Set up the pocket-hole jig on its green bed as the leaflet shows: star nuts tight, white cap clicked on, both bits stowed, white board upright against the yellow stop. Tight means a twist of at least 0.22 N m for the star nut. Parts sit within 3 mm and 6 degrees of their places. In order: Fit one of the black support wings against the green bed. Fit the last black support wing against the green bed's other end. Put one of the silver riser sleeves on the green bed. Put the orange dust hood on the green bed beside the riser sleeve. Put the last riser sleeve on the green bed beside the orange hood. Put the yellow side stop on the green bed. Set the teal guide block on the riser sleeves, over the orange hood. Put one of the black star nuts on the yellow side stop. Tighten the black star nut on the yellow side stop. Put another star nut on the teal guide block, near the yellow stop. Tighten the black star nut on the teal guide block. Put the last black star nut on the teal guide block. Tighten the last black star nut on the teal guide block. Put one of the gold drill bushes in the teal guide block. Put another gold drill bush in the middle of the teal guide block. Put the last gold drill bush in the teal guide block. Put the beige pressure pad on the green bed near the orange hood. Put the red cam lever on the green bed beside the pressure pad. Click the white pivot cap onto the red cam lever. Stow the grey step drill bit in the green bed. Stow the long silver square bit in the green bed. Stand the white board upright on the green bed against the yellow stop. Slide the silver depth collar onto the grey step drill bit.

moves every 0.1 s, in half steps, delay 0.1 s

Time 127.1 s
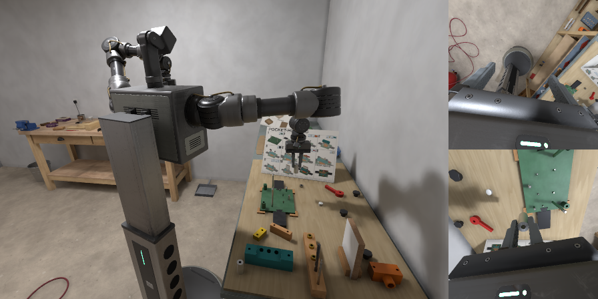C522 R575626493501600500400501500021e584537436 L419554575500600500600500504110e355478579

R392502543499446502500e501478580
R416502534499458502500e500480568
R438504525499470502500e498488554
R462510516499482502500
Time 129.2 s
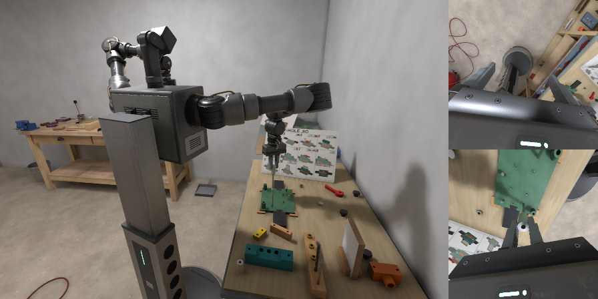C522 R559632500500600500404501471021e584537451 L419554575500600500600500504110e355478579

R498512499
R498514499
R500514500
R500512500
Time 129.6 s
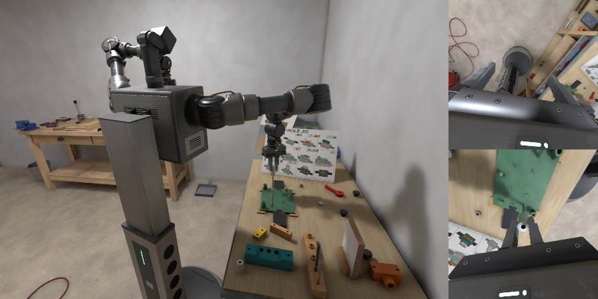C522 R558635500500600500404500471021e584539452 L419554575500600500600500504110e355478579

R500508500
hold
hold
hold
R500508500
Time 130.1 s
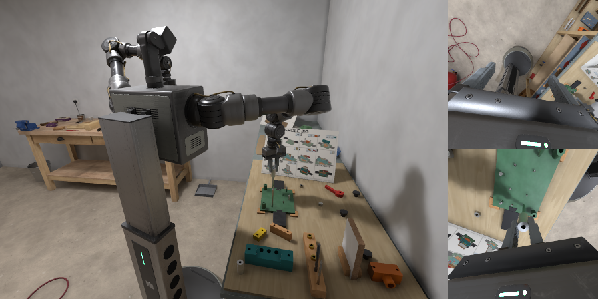C522 R558636500500600500404501471021e584539452 L419554575500600500600500504110e355478579

R500518500
R500534500
R500544500
R501552498
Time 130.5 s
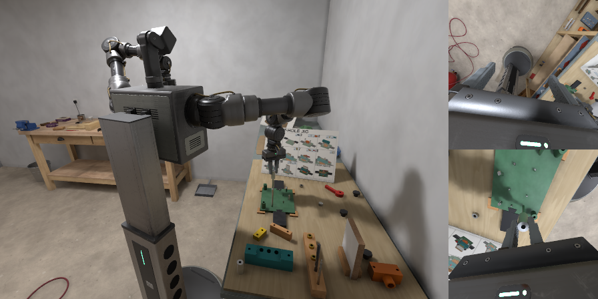C522 R558641500500600500404500471021e584543453 L419554575500600500600500504110e355478579

R500554500e498524514
R500554500e498524514
R500554500e496530514
R500552500e495536511
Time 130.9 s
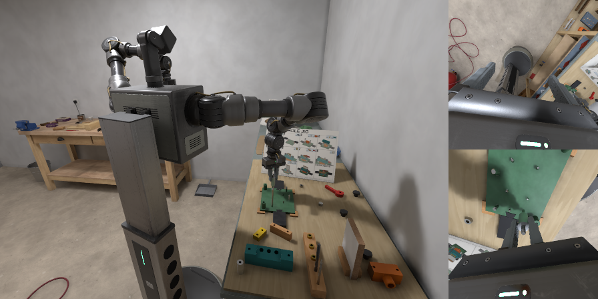C522 R558652500500600500404500471021e584548456 L419554575500600500600500504110e355478579

R500544500e497528507
R500532500
R500518500
hold
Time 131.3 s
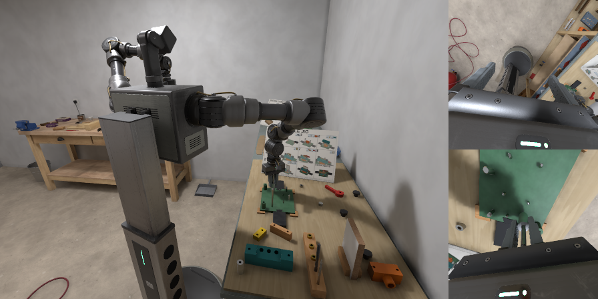C522 R558659500500600500404500471021e583552457 L419554575500600500600500504110e355478579

R500502500
hold
hold
R500500500500500500515
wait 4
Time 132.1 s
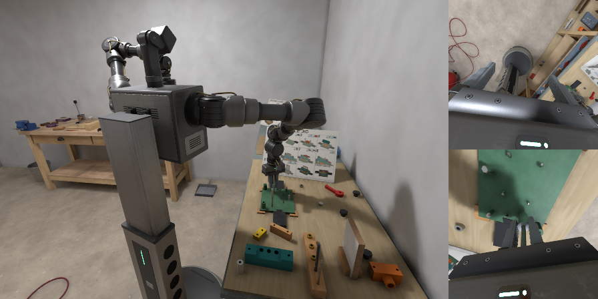C522 R558659500500600500404500471021e583552457 L419554575500600500600500504110e355478579

hold
hold
hold
R500494500
R500486500
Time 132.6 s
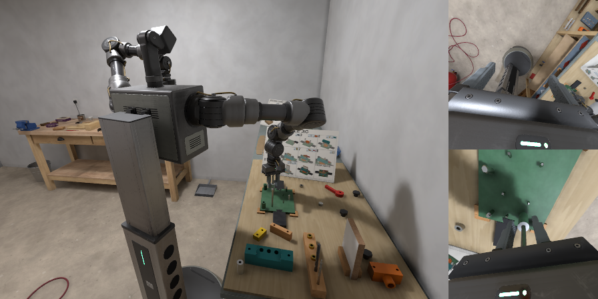C522 R558658500500600500404500471036e583552457 L419554575500600500600500504110e355478579

R500456500
R498414499
R500380500
R499368497e503418475
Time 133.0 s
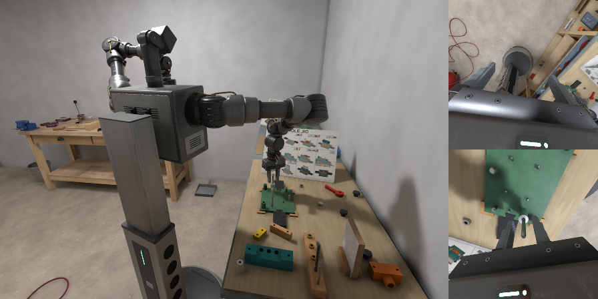C522 R559642500500600501404501471036e584545453 L419554575500600500600500504110e355478579

R499386497497500501534e499430482
R498416499e498452490
R500450500e499476493
R502474501500500500500e500484496
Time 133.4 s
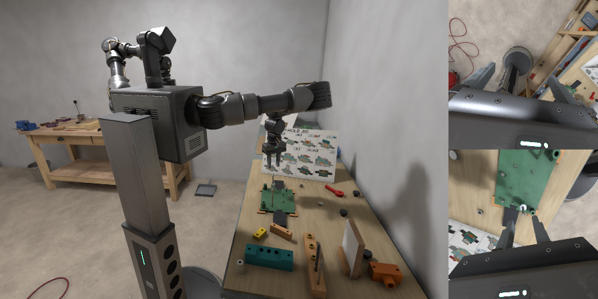C522 R558627499500600500404500471051e584535450 L418554575500600500600500504110e355478579

R502492501
R500498500
hold
hold
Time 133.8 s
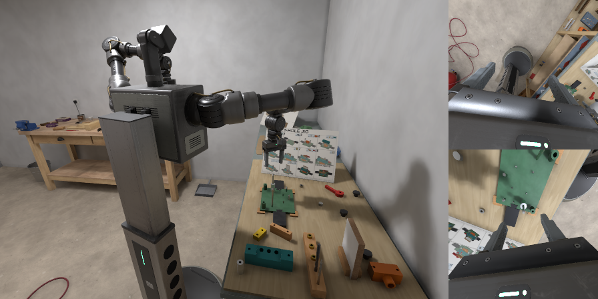C522 R558626499500600500404500471070e584534450 L419554575500600500600500504110e355478580

B500500496
B500500485
B500500468
R503500497 B500500452
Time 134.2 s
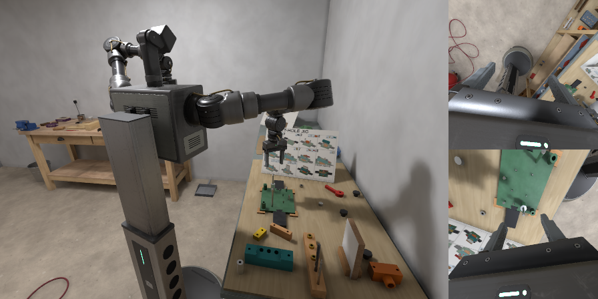C522 R560626492500600500403500477070e583534444 L425554576500600500600500498110e360478582

L506498496 B500500439
R502500495 B500500430
R500500496 B500500426
L501500498 B501500429
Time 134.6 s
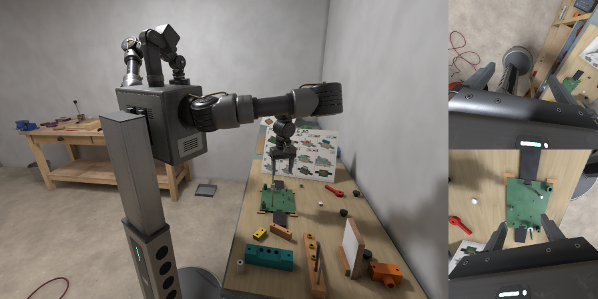C522 R563626468500600500400500494070e576534414 L445554573500600500598500481110e383478592

B501500433
B501500444
B500500456
R499500502 L497500501 B501500474
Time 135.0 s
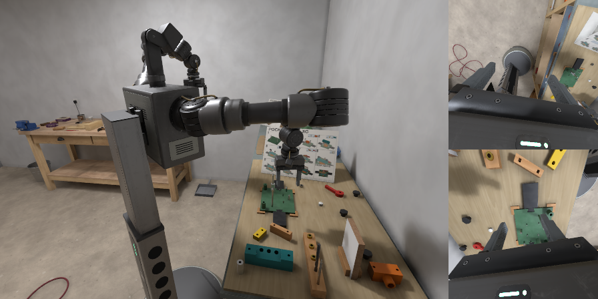C522 R562626444500600500401500510070e566534389 L463554569500600500594500465110e406478597

L495500502 B501500489
R499498506
hold
hold
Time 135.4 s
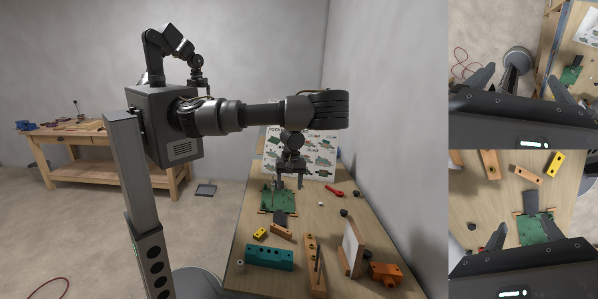C522 R561626443500600500401500512070e565534387 L464554568500600500593500463110e408478598

hold
hold
R502490495500498500500
R507480490500494500500
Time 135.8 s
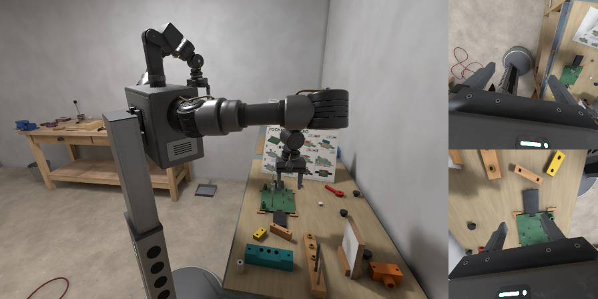C522 R562625442500600500401500512070e565533387 L464554568500600500593500463110e408478598

R519478473501484503500
R535484452501470503500
R556492425502454505500
R572498403502442505500
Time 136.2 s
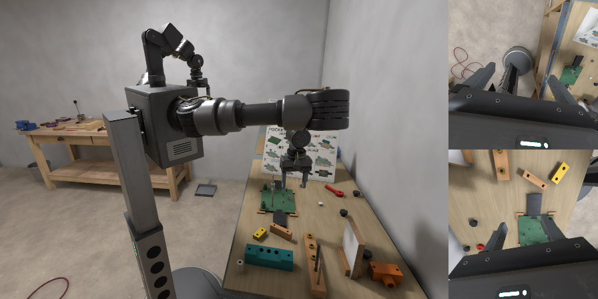C522 R569622433498600501401498490070e561533378 L464554569500600500593500463110e408478598

R583500386504434506500
R587500381505430504500e463504441
R587500381505428504500
R589500382505426504500
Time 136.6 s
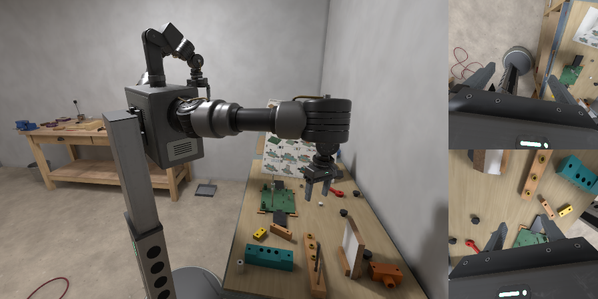C522 R584622413494600502412495452070e554534366 L464554568500600500593500463110e408478598

R589500382505426504500
R590500380506428505500
R585502385507432503500
R579510393507436503500e533496552
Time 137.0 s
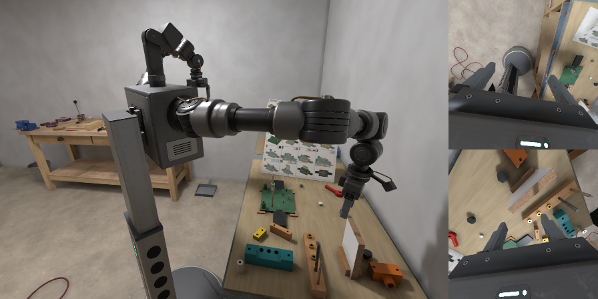C522 R602623389488599504447497415070e555535367 L464554568500600500593500463110e408478598

R569528411506444501500
R560550426504454502500
R542578447502466501500
R532596464502476501500
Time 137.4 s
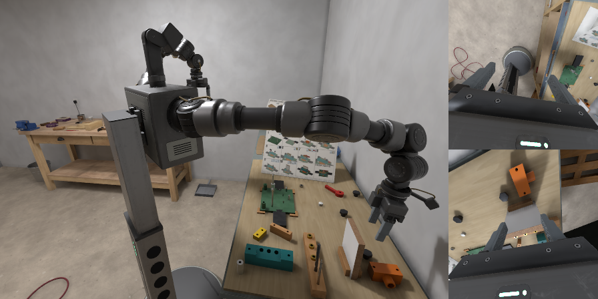C522 R611631376485599504471499404070e563540381 L464554568500600500593500463110e408478598

R519604478501484498500
R509596489501492498500e506592545
R502580496e501576531
R499560502e499560526
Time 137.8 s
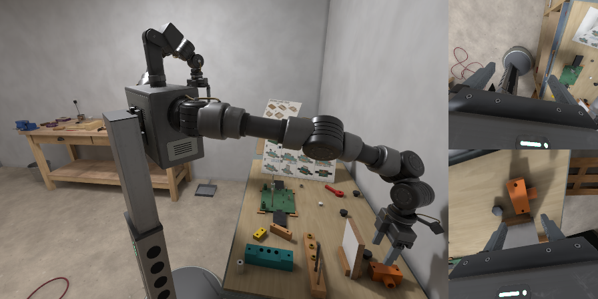C522 R613649373485599504478500403070e565557391 L464554568500600500593500463110e408478598

R501536503e498534514
R501520503e499520508
Re499506502
hold
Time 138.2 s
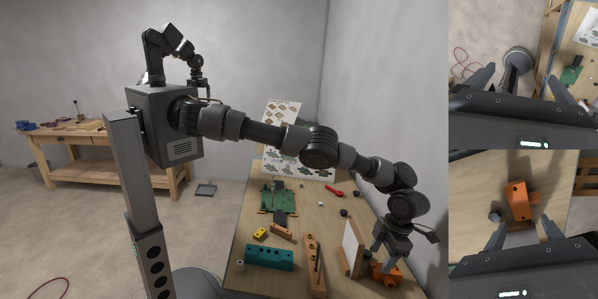C522 R613654373485599504478500403070e565562393 L464554568500600500593500463110e408478598

hold
hold
hold
R500504500
R500512500
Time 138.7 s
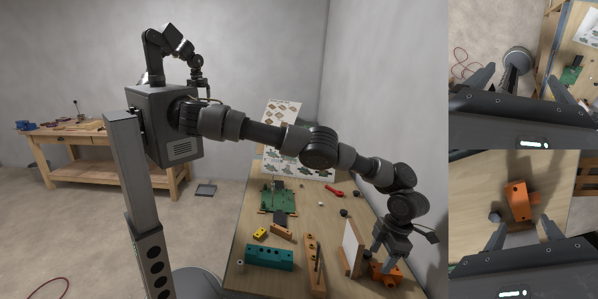C522 R614654373486599504477500403070e565562393 L464554568500600500593500463110e408478598

R498528499
R497540501499498502482
R500542500
R500538500
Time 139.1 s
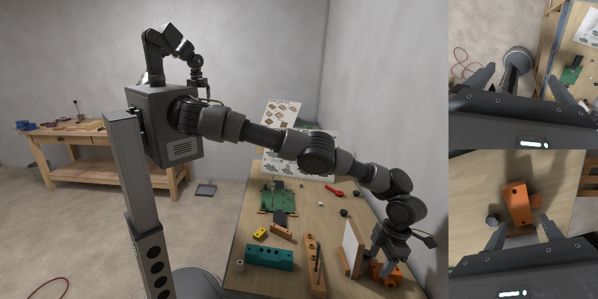C522 R613660373485599503478500402055e564569396 L464554568500600500593500463110e408478598

R501524498
R500514500
hold
hold
